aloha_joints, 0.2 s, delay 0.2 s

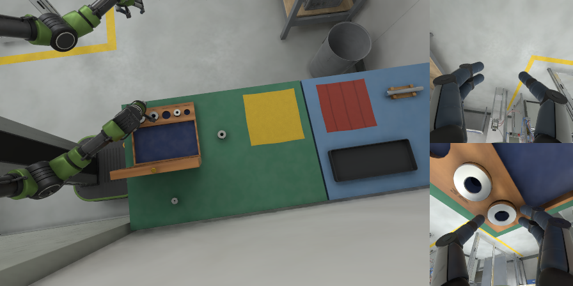R joints -33 10 82 32 -63 149, 444 108 43, -21 11 -97, -48 -88 0, 59, tips 0 -38 145, 12 40 147, -12 37 147. L joints 39 29 63 -35 -111 -38, 462 638 97, 6 29 -95, -100 -3 -8, 60, tips 0 39 146, 12 -38 147, -12 -38 147. Torso joints 758. Base. Camera 751 -274 1111, 3 20 -98, 99 -12 0
[0.681, 0.514, 1.097, -0.603, -1.942, -0.658, 0.47, 0.000, 0.039, 0.146, 0.012, -0.038, 0.147, -0.012, -0.038, 0.147, -0.570, 0.172, 1.434, 0.551, -1.101, 2.606, 0.47, 0.000, -0.038, 0.145, 0.012, 0.040, 0.147, -0.012, 0.037, 0.147, 0.758, 0.000, 0.000, 0.000]

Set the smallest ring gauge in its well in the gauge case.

[0.682, 0.512, 1.102, -0.603, -1.943, -0.660, 0.48, 0.000, 0.039, 0.145, 0.012, -0.038, 0.146, -0.012, -0.038, 0.146, -0.541, 0.059, 1.730, 0.561, -1.188, 2.659, 0.39, 0.000, -0.033, 0.146, 0.012, 0.035, 0.147, -0.012, 0.032, 0.147, 0.758, 0.000, 0.000, 0.000]
